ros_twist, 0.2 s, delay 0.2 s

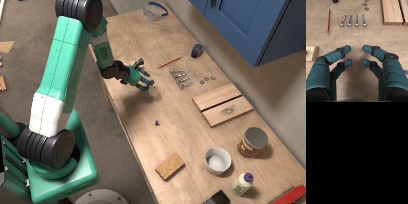R 497 282 119, 69 6 -72, 7 -100 -1, 24, tips 18 -20 146, 18 20 146, -18 19 147, -18 -20 147. Camera 204 -412 988, 25 53 -81, 91 -42 1

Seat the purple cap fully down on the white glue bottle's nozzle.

twist: {linear: {x: -0.034, y: -0.240, z: -0.022}, angular: {x: -0.01, y: 0.01, z: -0.49}}
gripper: {position: 0.024}
thumb: {thumb_x: 0.000, thumb_y: 0.000, thumb_z: 0.000}
index: {index_x: 0.000, index_y: 0.000, index_z: 0.000}
middle: {middle_x: 0.000, middle_y: 0.000, middle_z: 0.000}
ring: {ring_x: 0.000, ring_y: 0.000, ring_z: 0.000}
